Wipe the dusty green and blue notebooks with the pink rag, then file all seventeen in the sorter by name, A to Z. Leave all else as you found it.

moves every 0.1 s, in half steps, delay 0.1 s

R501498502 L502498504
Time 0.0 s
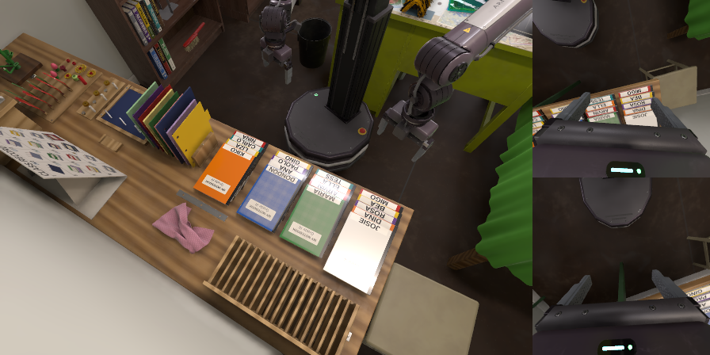C564 R494702449500600500565500424110e511678532 L579683355500600500565500424110e633586398

R496498491494500502500 L503484503498504501500
R491498473484500504500 L504464500496510500500
R487494460475500507500 L508442499491520499500
R485490450471500508500 L508424499488528498500
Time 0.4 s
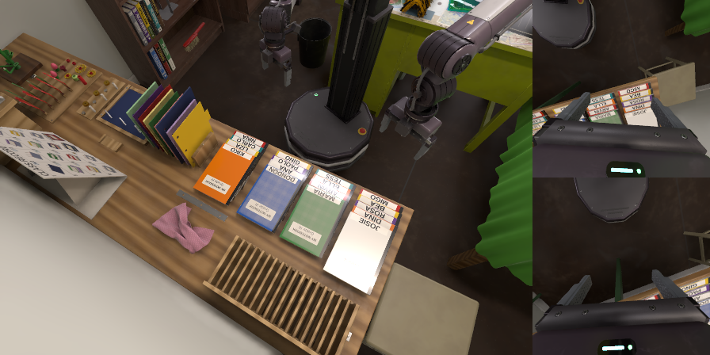C564 R492701443497599490565494424110e511678532 L580676355500600497558497419110e634580401

R476496460479496513500 L509418496488530498500
R462504483495492519500 L507420497490532498500
R450510500507490525500 L506426498490532496500
R442512503511488530500 L503432497488532497500
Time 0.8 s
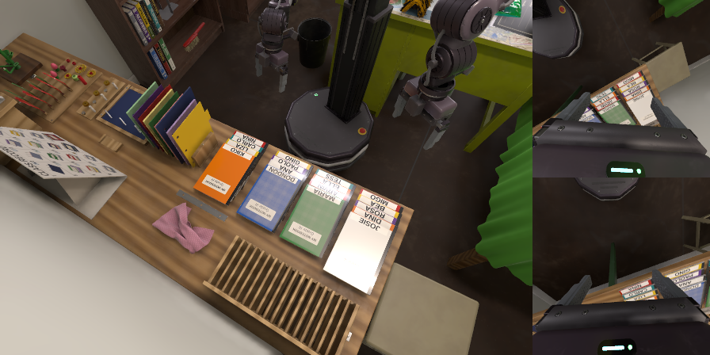C564 R485702438484597484569500428110e503677532 L581658353500599488537489408110e636570408

R439510504511486532500 L501438497488532497500
R441506504511484532500 L502440499490530496500
R442506503509482531500 L500444500489530494500
R444504502507482532500 L497448499489532494500e498472525
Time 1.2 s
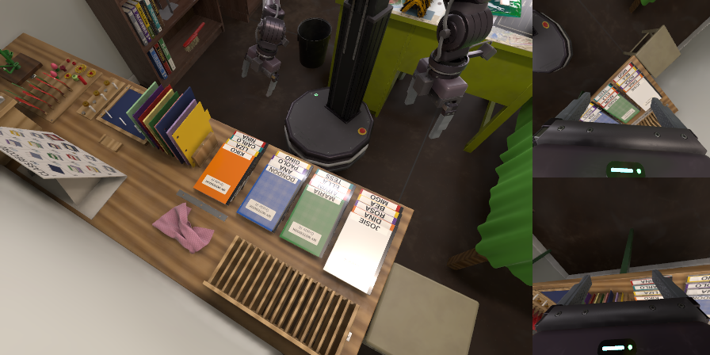C564 R471704438462592489575523438110e487673533 L581645352499598479513479403110e637563415

R447502503506480530500 L496452500489532494500
R446500501506480530500 L494456501489532494500
R448500500505478528500 L494460501487532495500
R450496500505476528500 L494462501487530495500
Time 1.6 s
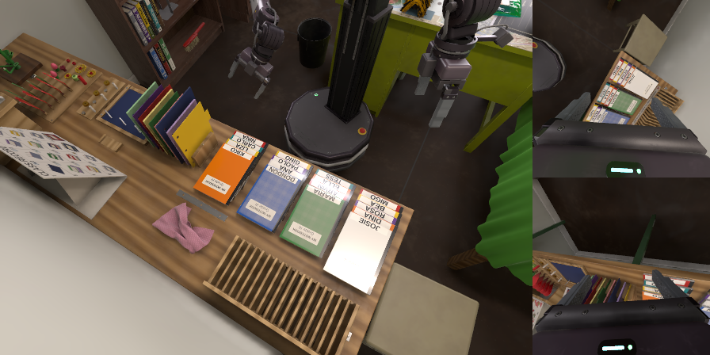C564 R459705438444581486576544451110e473665534 L580636352498596470488470405110e638559421

R454494500505476526500 L493464503489530494500
R454492498502474525500 L490466502489530494500
R455492497504472524500 L488470503486530493500
R458490498504472524500 L488472503486530493500
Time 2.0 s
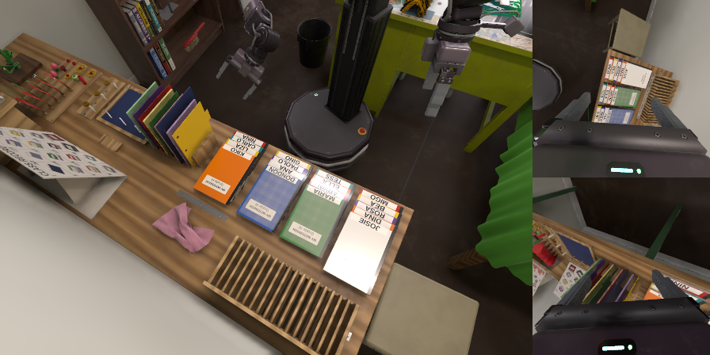C564 R450704437433571477574559466110e463657536 L578630351495593464468464412110e638557424

R462486499503472523500 L488474503486530493500
R464484498505470522500 L486478504486530493500e513514501
R466484497506470519500 L486478504487530495500e518520497
R466484497506470519500 L486482504487530495500e512512502
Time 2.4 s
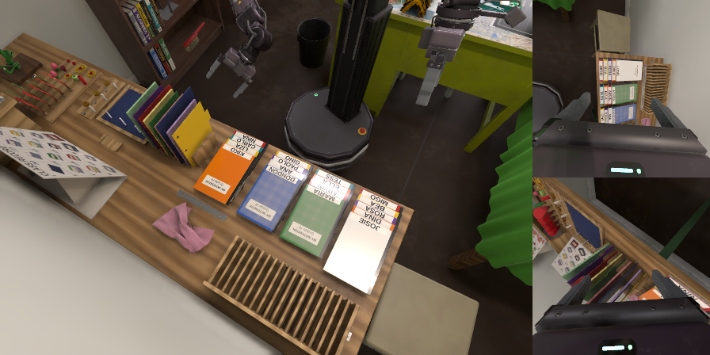C564 R440700436428559462567573487110e449639536 L574624352489589455444457429110e642559427

R471482497508468518500 L484484504486530493500
R472480501507468517500 L483484505486530493500
R474480500509468516500 L481486506486530493500
R476478499509468516500 L482490508486532493500
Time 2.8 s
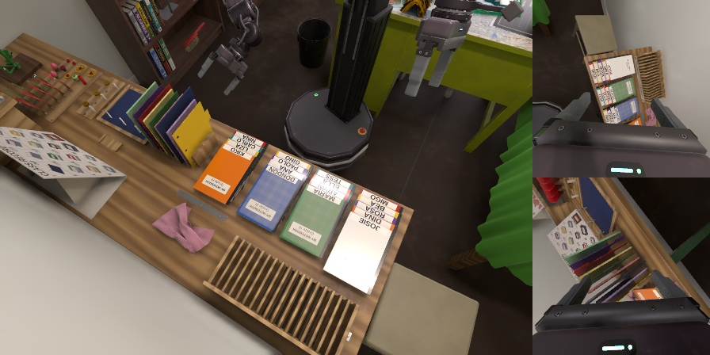C564 R434696435432552449557582507110e443623537 L570621352483584449427455449110e644560430

R482474499511468515500 L483490505486530493500
R483474501513470514500 L483492505487530495500
R485474500513470514500 L480494509485530496500
R485472500514470513500 L478496509485530496500
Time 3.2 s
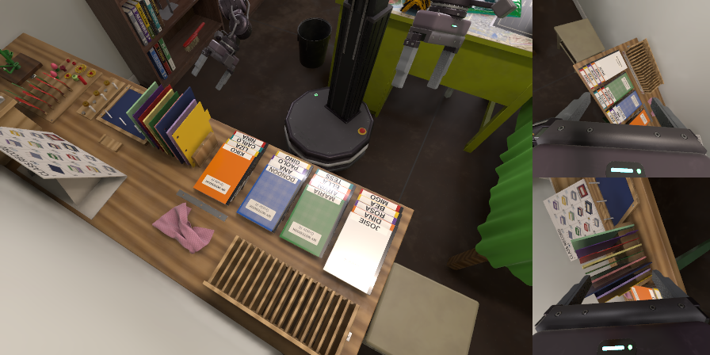C564 R430691434440550438543586527110e441612540 L566620353475580445416454472110e647563432

R487470501514470513500e497476529 L479496507484530494500
R490470502517470514500e499480529 L477498508486530493500
R492468501517470514500 L478498509487530495500
R494466501517470514500 L478500509485530496500
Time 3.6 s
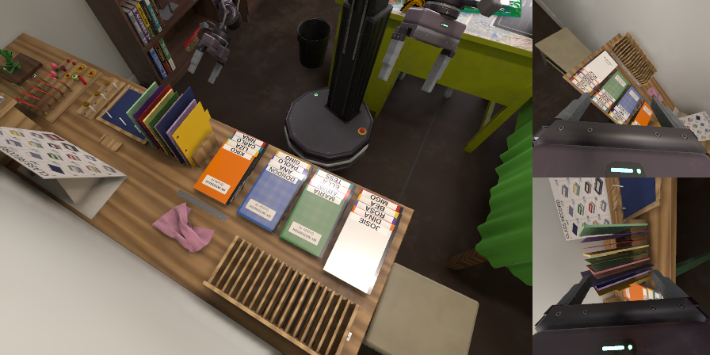C564 R427684434449552431525585546110e441606546 L561619354465575444410457498110e649565433

R495468504520472516500 L478504509485530496500
R495464504520474516500 L477504508485532496500
R497464503520476516500e502480514 L475506508485532496500
R499464503520476517500e501488513 L476508510487530495500
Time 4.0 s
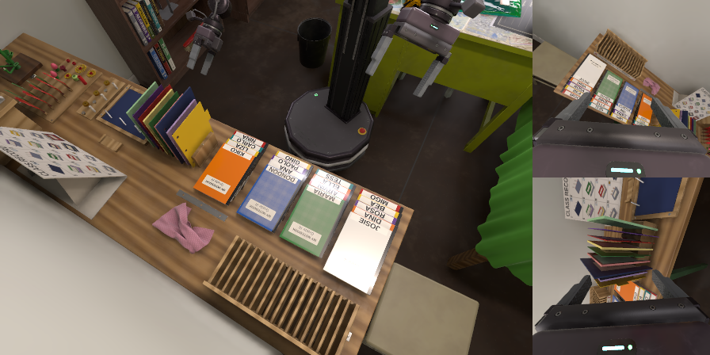C564 R427677434457557430504579562110e441600550 L556621355455570445411462524110e651568434

R500462504521476519500e502476506 L476508510487530495500
R502460504521476519500 L474508511485530496500
R502460504521476519500 L475510513485530496500
R503458503519478520500 L477510512486530497500
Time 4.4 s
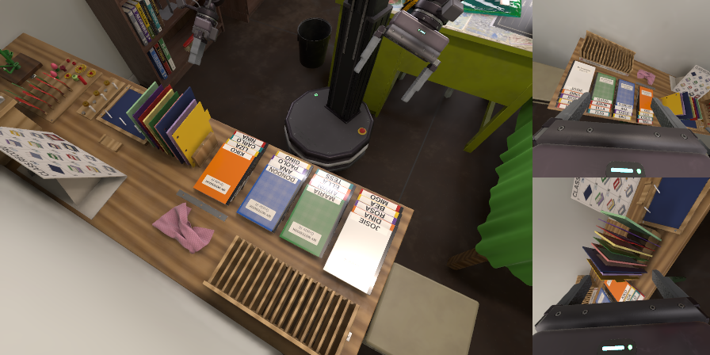C564 R426669435461563432481566572110e442594551 L550623357445567449418469548110e652570433

R504458505520480522500 L475512513488530497500
R505458507521480524500 L473514514487532495500
R507456506521480524500 L474516511485532496500
R506456504521482524500 L474516511486530497500
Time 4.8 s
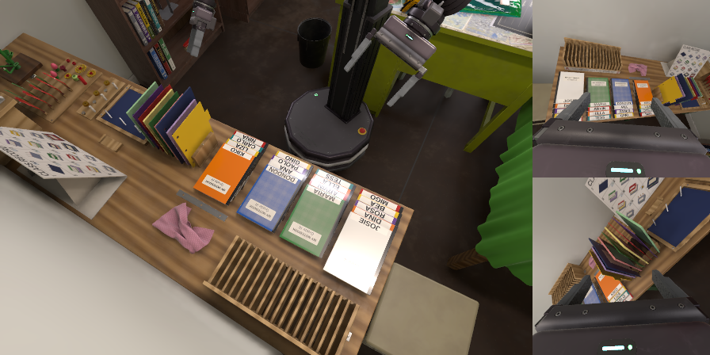C564 R428660436460566436458549577110e443587550 L544627359436564457431478569110e652572430

R506454504519482524500e509460481 L473516514488530497500
R509452505518482527500 L473518514488532497500
R509452507518482527500 L474520515488532497500
R509452505516482528500 L476520515487530495500
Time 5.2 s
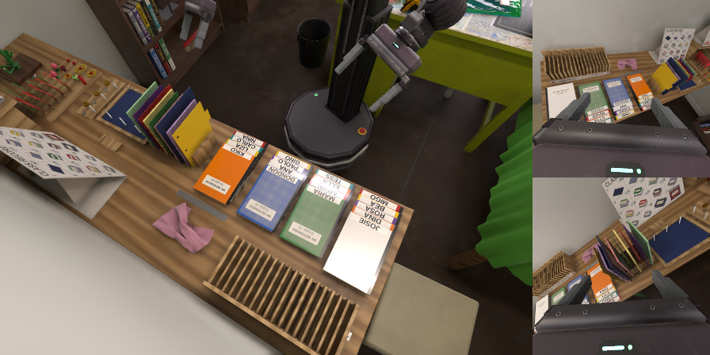C564 R429649436456567440440527575110e445578548 L538631361429562467450487585110e650574425

R510452504514482529500 L474520515487530495500
R511452506514484529500 L471520514488532497500
R509456505513486525500 L475518513488528498500
R508466503510490519500e512472488 L483514512490520498500
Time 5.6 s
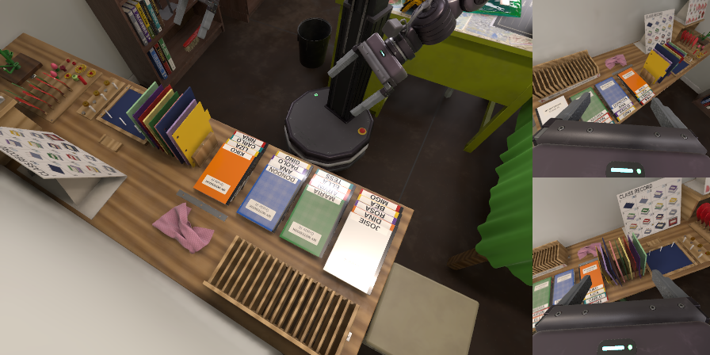C564 R431639436450563441427505568110e448572547 L532636364424562478470497595110e648576419

R506478504505494513500 L491508508495512498500
hold
hold
hold
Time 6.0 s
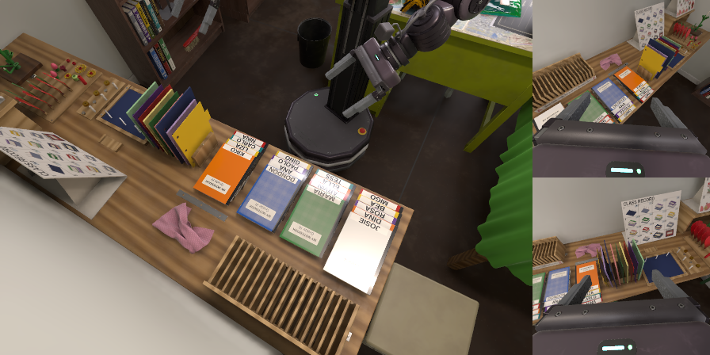C564 R432637436447562442425499566110e449569546 L530637364424562481475499597110e647576417

L500498504
hold
R502498504 L501498506
hold
hold
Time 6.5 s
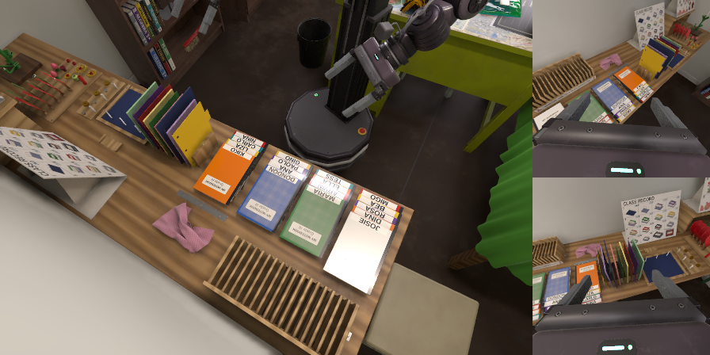C564 R432637437448562442425499566110e449569546 L530637365424562481475499597110e647576418

hold
B502502504
L502498504 B507506514
B514513529
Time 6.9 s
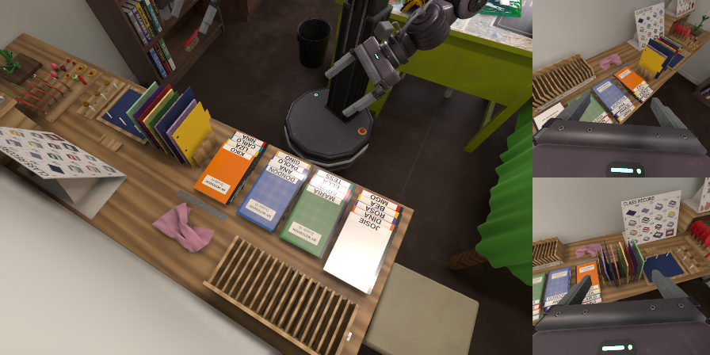C564 R433636435448562441425500566110e448569542 L532637364424562480474500597110e649576417

B521520544
B526526556
B530530564
B532533569
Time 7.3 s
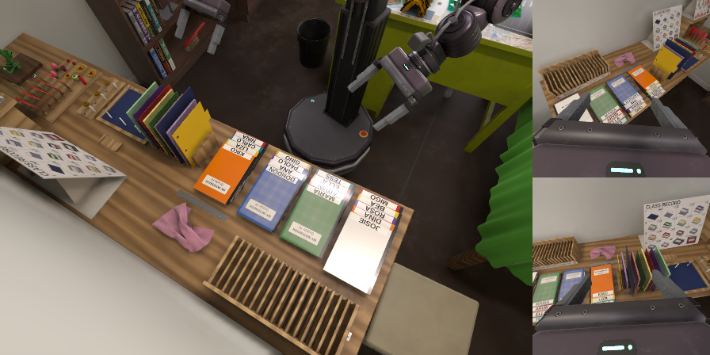C564 R443637403457562434416500554110e443569507 L551637347428562469461500592110e661577417

B532533569
B530531566
L501494508 B527527560
B523523550
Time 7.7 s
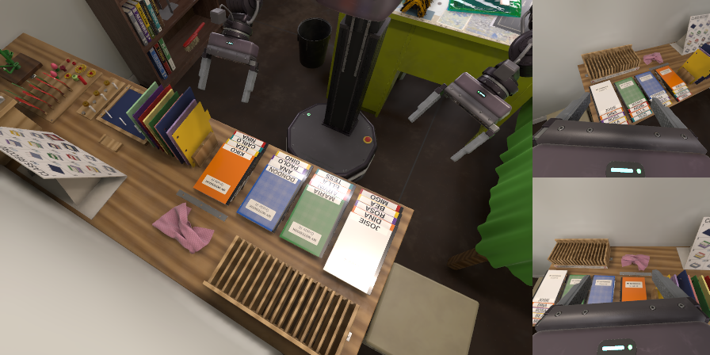C564 R468637360472562427407499536110e446569464 L586637328435562455443499582110e678576420

B517517537
B510510522
R495498509
hold
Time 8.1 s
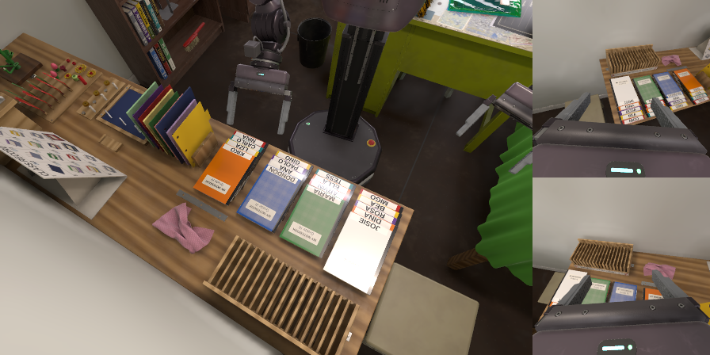C564 R483637342479562425404499526110e449569448 L603637321440562449435499576110e684576422

hold
hold
hold
hold
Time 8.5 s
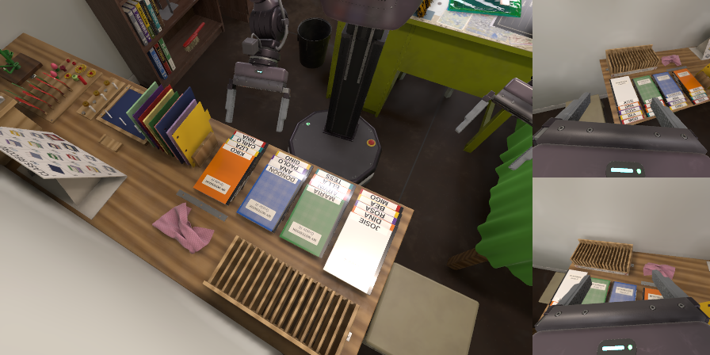C564 R482636344479562424404500527110e449569448 L602637323440562449435500576110e683576421

hold
hold
hold
hold
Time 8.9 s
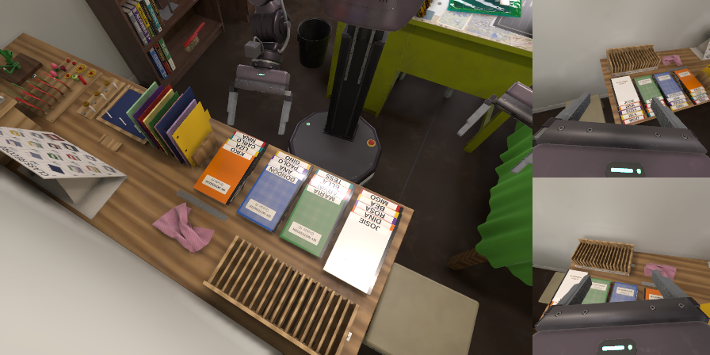C564 R482637343479562425404499527110e449569448 L602637322440562449435499576110e684576421

R499500503 L499500503
R500508500e500510496 L501508502e499512494
R501520502e501522497 L501520502e500524496
R499530503e501534497 L499530503e500536496
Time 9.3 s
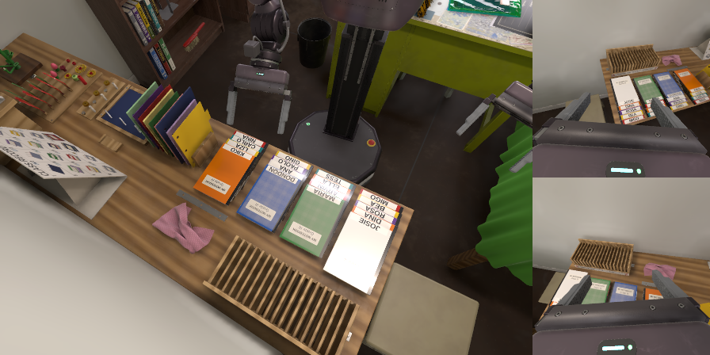C564 R482638343479562425404499527110e449572448 L602639322440562449435499576110e684579421

R499540503e501540497 L497538503e499542494
R500550504e500546496 L497548503e501546491
R500550504e498548496 L499550503e501546491
R499544503e498546496 L500544504e499544494
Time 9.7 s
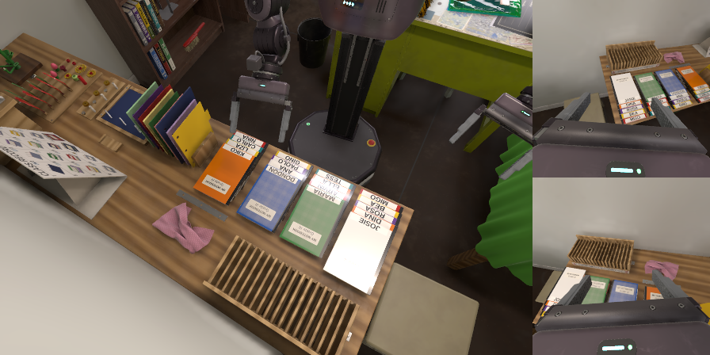C564 R482648343479562425404499527110e449581448 L602649322440562449435499576110e684588420

R499538503e499542498 L500540504e500544496
R497538503e501540497 L500538504e500544496
R497536503e502540499 L499536503e500542496
R499540503e501542497 L499538503e500544496
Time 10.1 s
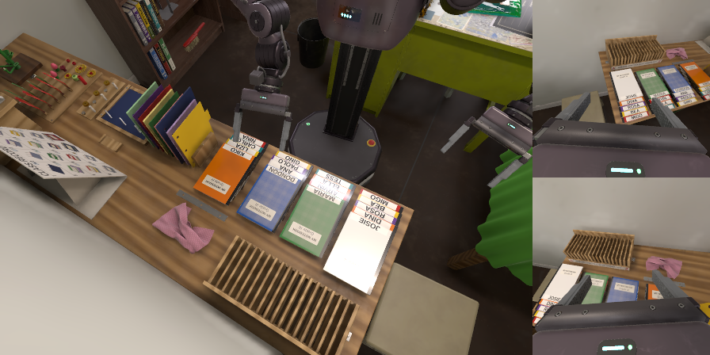C564 R482658343479562424404499527110e449590448 L602658322440562449435499576110e684597420

R499540503e501544497 L499540503e500546496
R499540503e501544497 L499540503e500546496
R499542503e499544498 L500542504e500546496
R500540504e499542498 L500540504e500544496
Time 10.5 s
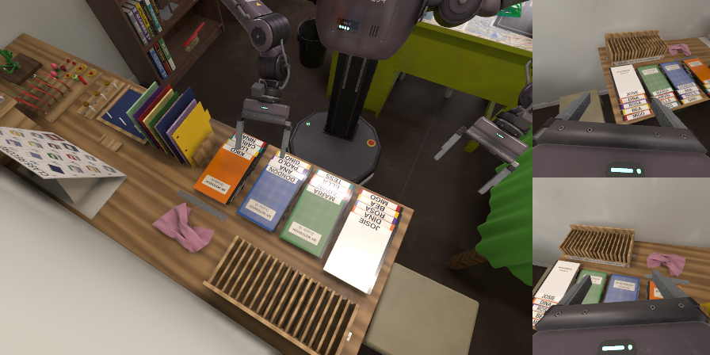C564 R482667343479562424404499527110e449600448 L602667322440562449435499576110e684607421

R500538504e501540497 L499538503e500542496
R499536503e502540499 L499536503e500542496
R499530503e503538501 L499528503e499542498
R499516503e501526502 L499516503e499530498
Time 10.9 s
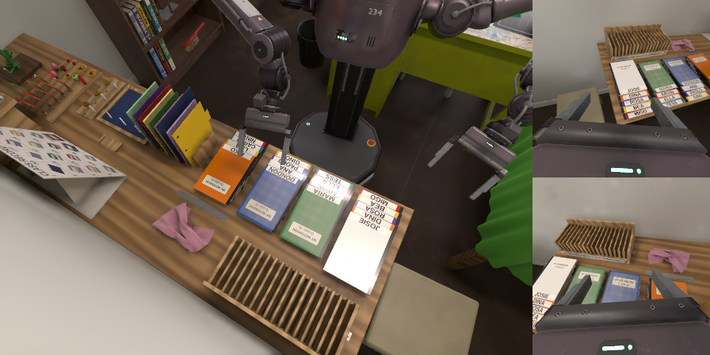C564 R482676343479562424404499527110e449609448 L602676322440562449435499576110e683615421

hold
hold
hold
hold
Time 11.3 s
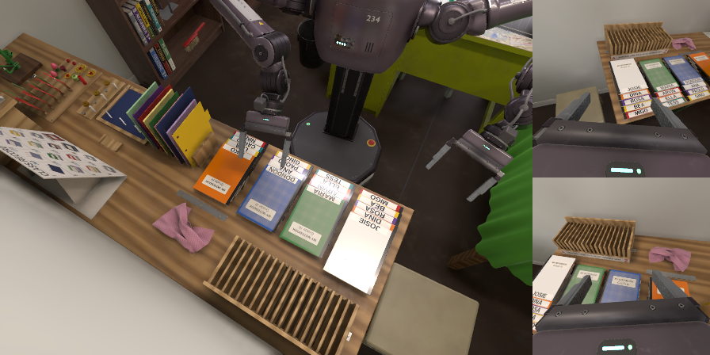C564 R482677343479562424404499527110e449610448 L602677322440562449435499576110e683617421

hold
R481510497500502500483 L499498503500500500460
R460522489502506499500 L500498504500500500460
R437534479504510498500 L499498503500500500460
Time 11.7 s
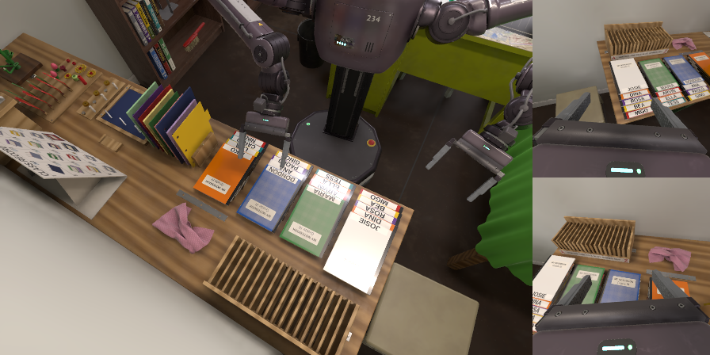C564 R481678342478562425404499527110e449610448 L602677322440562449435499576110e683617421

R421544473505512496500
R413548470505512496500 L499500503500500500460
R413546470504512498500 L499500503500500500460
R414546471504512498500e492538482 L500498504500500500460
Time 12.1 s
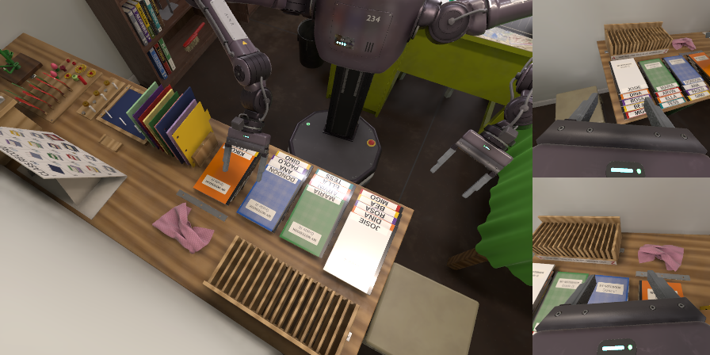C564 R465687336474565429406500535093e446616447 L602677322440562449435499576076e683617421

R414546471504514498500e495540478 L500498504500500500463
R411548470503514497500e502534473 L499498503
R415546469505512496500
R416546471506512498500
